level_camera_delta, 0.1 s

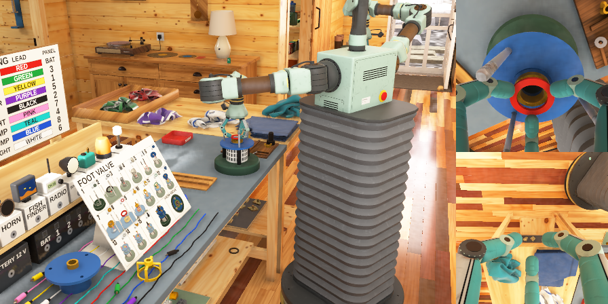R 660 431 2402, 0 100 0, -78 0 -62, 30, tips 0 -23 146, 20 12 147, -20 12 147. L 30 680 1927, 0 100 0, 38 0 93, 47, tips 0 32 134, 27 -15 133, -27 -16 133. Base. Camera 1601, 0 36 93, 100 1 0

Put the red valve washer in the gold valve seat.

R500500500500500500501t500500500i499499501m500499501 L500505500500500500485t500497499i497503498m504503498 B500500500
